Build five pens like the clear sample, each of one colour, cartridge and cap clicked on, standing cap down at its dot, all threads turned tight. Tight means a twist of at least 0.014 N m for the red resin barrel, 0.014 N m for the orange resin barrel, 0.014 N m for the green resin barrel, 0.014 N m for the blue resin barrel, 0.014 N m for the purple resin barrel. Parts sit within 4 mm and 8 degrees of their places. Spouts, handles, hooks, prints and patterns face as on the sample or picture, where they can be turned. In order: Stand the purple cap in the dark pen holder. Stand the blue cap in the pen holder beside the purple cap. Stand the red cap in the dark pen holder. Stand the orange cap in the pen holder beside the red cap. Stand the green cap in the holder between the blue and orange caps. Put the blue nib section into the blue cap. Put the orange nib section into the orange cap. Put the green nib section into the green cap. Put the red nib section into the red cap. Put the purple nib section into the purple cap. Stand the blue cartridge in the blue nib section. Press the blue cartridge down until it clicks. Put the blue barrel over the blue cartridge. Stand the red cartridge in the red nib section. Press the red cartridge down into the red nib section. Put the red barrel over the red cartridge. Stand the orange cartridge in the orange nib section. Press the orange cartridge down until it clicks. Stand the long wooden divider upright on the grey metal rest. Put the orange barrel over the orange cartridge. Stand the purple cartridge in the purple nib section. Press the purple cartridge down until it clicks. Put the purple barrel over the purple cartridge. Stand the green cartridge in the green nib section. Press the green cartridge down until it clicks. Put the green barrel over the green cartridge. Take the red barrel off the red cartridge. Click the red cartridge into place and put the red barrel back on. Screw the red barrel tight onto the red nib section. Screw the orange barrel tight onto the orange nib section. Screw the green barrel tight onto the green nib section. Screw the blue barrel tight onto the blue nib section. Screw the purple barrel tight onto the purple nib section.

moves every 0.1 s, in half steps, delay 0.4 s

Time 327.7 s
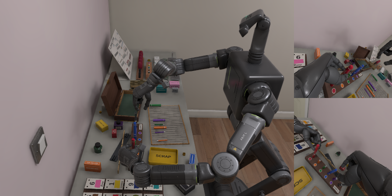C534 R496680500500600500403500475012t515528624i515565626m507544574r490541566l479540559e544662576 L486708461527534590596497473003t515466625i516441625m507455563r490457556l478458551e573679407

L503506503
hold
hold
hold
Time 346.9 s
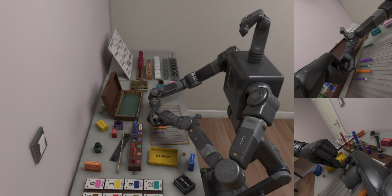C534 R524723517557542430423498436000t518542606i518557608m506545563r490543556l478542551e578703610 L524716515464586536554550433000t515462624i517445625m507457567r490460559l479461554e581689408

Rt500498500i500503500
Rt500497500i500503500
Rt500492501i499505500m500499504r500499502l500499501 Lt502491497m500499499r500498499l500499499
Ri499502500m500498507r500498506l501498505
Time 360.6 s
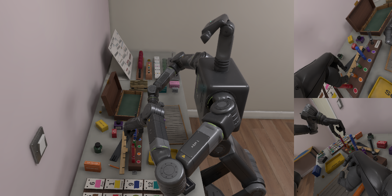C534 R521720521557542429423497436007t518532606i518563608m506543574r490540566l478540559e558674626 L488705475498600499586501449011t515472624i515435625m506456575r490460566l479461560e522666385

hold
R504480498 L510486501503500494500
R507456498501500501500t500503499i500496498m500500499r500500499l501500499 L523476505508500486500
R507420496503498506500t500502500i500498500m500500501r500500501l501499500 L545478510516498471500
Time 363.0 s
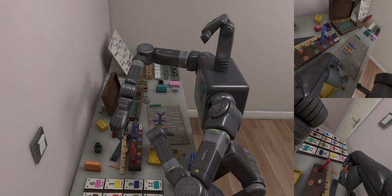C534 R471706468496600493466492406004t517533606i518560608m506543574r490540566l478539560e499643568 L531711487573552544567457440011t515471624i515435625m506456575r490460566l479461560e539677377

R480580495502498504500
R490548502
hold
hold
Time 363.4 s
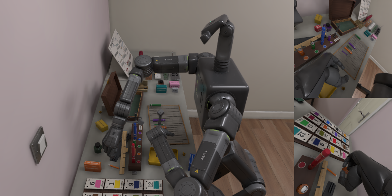C534 R462727461488599499470495405004t517533606i518560608m506543574r490540566l478539560e498655556 L531711487573552544567457440011t515471624i515435625m506456575r490460566l479461560e539678377

hold
hold
hold
R502498504
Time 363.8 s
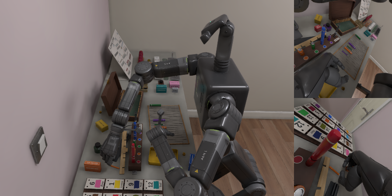C534 R461733461487599499470495405004t517533606i518560608m506543574r490540566l478539560e499659554 L531711488573552544567457440011t515471624i515435625m506456575r490460566l479461560e539678377

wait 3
R511512497499506501500
R520526494499510501500e501508490
R521536495500510500500
R513532498500506500500
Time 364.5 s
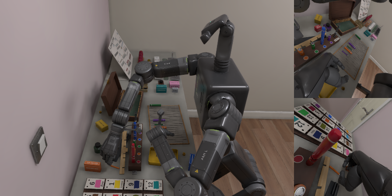C534 R461733462487599499470495405004t517533606i518560608m506543574r490540566l478539560e499659554 L531711488573552544567457440011t515471624i515435625m506456575r490460566l479461560e539678377

R506526500500504500500
R503518500
R501508501
hold
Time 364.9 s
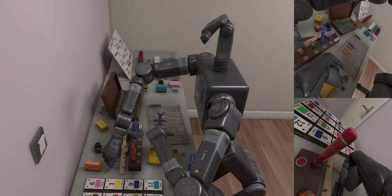C534 R463738461487599499465495406004t517533606i518560608m506543574r490540566l479539560e499662553 L531711487573552544567457440011t515471624i515435625m506456575r490460566l479461560e539678377

hold
hold
R500498503
R500500503
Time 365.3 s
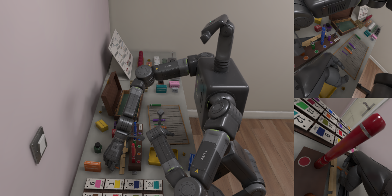C534 R463742460487599499464495407004t517533606i518560608m506543574r490540566l478539560e500664552 L531711488573552544567457440011t515471624i515435625m506456575r490460566l479461560e539678377

R501502501
R501504501
R501504501
R501504501
hold
R501502501
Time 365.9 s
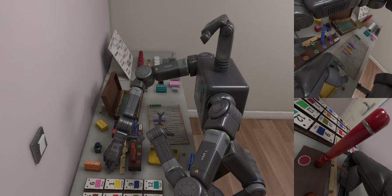C534 R463743461487599499464495407004t517533606i518560608m506543574r490540566l478539560e500665552 L531711488573552544567457440011t515471624i515435625m506456575r490460566l479461560e539678377

R501498501
hold
Rt501500500
hold
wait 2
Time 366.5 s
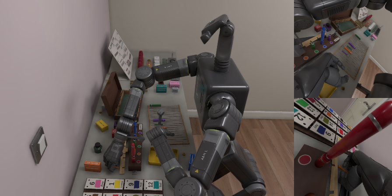C534 R463743460487599499464495407004t517533606i518560608m506543574r490540566l478539560e500665552 L531711488573552544567457440011t515471624i515435625m506456575r490460566l479461560e539678377

R503500503t500503500i500497500
R503502503t500505500i501495500
hold
R501502501i501495500
Ri500496500
Rt500498500i500499500
Rt500500499i500499499m500500497r500500497l500500498
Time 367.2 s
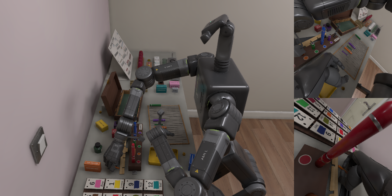C534 R463743461486599499464494407000t518537606i519556607m506543574r490540566l478539560e500665552 L531711488573552544567457440011t515471624i515435625m506456575r490460566l479461560e539678377

Rl501500497
Rt500503499i500497499m500500497r500500497
Rm500500497r500500497l501501497
Rm500500497r500500497
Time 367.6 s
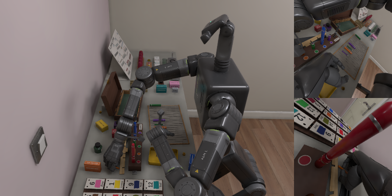C534 R463744460486599499464494407000t518537606i519555607m506543574r490540566l478539559e500665552 L531711487573552544567457440011t515471624i515435625m506456575r490460566l479461560e539678377

Rm500500497l500501498
Rm500500497r500501498l500501498
R502498504
R502494504
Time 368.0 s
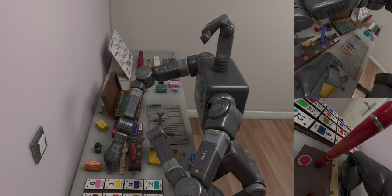C534 R463744460486599499464494407000t518537606i519554607m507544570r490540561l479540555e500665552 L531711488573552544567457440011t515471624i515435625m506456575r490460566l479461560e539678377

R501488501
R501484501
R501486501
hold
Ri500498499
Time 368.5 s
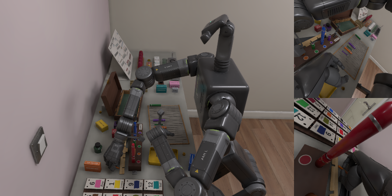C534 R463743461487599499464495407000t517537606i519554608m507544567r490541560l479541554e500665552 L531711488573552544567457440011t515471624i515435625m506456575r490460566l479461560e539678377

Rm500500501l500500501
hold
R501494501r500500501
R506476503i501497499
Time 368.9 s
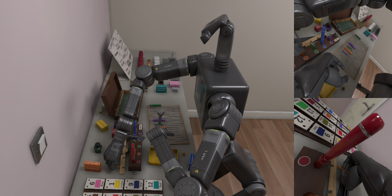C534 R463741461487599499464495407000t517537606i519554608m507544567r490541560l479541554e500664552 L531711488573552544567457440011t515471624i515435625m506456575r490460566l479461560e539678377

R511452505498500496500m500501499r500501499l500500499
R519420510496500490500t501503498
R526398516493500482500i500497498m500501498e491440538
R533388523488502472500t501504498i500496498r500500499
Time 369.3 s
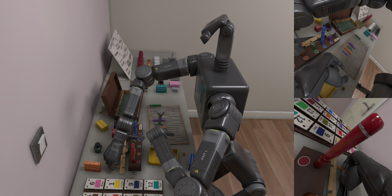C534 R463741461487599499464495407000t517537606i519554608m507544568r490541560l478541554e500663553 L531711488573552544567457440011t515471624i515435625m506456575r490460566l479461560e539678377

R539388529482502461500t501505498m500500498r499500498l500500499
R545398534476502450500t501506498i501495498m500500498r499501498l500501498
R546406539473502441500t501506497i501494497m500500498
R545426540472504437500t501507497i502493496r500501498
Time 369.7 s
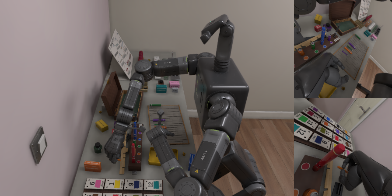C534 R467725462495600496463494407000t518537606i519554608m507545566r490542559l478541553e498653561 L531711488573552544567457440011t515471624i515435625m506456575r490460566l479461560e539677377

R543442539470504436500t501508496m500500499
R540458536469504434500
R537470533470502436500i500493495e526560536
R535484530472502437500
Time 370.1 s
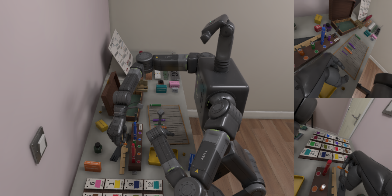C534 R477706468527594481459493409000t518538606i519554608m507545564r490543557l478542552e501655574 L531711488573552544567457440011t515471624i515435625m506456575r490460566l479461560e539677377

R532496528470504436500
R526514522470504436500
R520530517472504440500
R507552504476502450500e536592468
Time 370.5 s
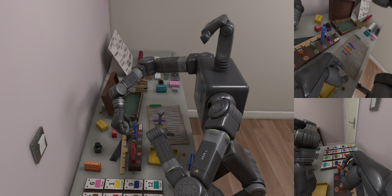C534 R486697474562569463454494411000t518538606i520554608m507545563r490543556l478542551e506667581 L531711488573552544567457440011t515471624i515435625m506456575r490460566l479461560e539677377

R496566493481502459500t500504498i501495497l500500499e534590447
R488564486488500475500t500502499i501496498l501500500e526570439
R487550488495500487500m500500501r500500501
R491526492t501504498
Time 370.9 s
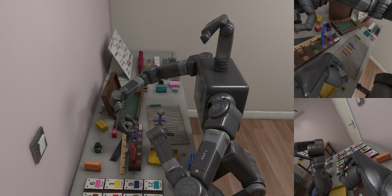C534 R491699478582529451450497414000t518538606i519554608m507545563r490543556l478542551e513684581 L531711488573552544567457440011t515471624i515435625m506456575r490460566l479461560e539677377

R497510497t500503498l500499501
R501500501500500500500m500500501r500499501
hold
hold
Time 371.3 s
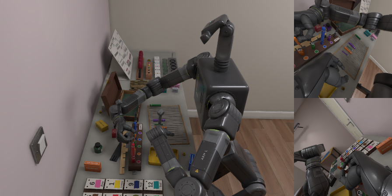C534 R488710475585512449449499414000t518537606i519554608m507545563r490543556l478542551e516694571 L531711487573552544567457440011t515471624i515435625m506456575r490460566l479461560e539677377

R501500501496506490500
R501504501491514480500e527532504
R504506501488518472500
R504504501490518473500e540542502
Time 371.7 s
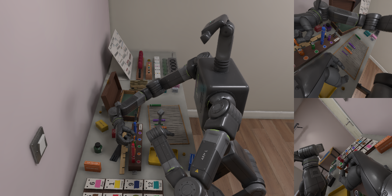C534 R488711475585512449449500414000t518537606i519554608m507545565r490542557l478541552e516694571 L531711488573552544567457440011t515471624i515435625m506456575r490460566l479461560e539677377

R503502503493512482500
hold
hold
R500500500501500501500
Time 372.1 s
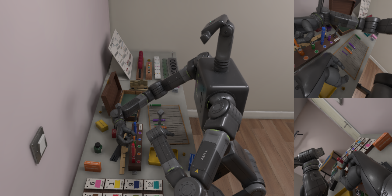C534 R488711474581498442442502419000t518537606i519554608m507545565r490542558l478541552e522700571 L531711488573552544567457440011t515471624i515435625m506456575r490460566l479461560e539678377

R500504500503500500500
R500506500
R500508500
R501506501
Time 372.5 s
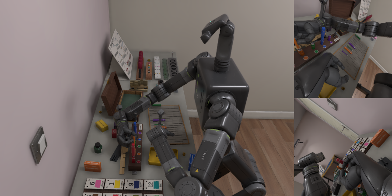C534 R488711474579492439439504421000t518537606i519554608m507545565r490542558l478541552e524702571 L531711488573552544567457440011t515471624i515435625m506456575r490460566l479461560e539677377

R501506501
R501506501
R501506501
R501506501
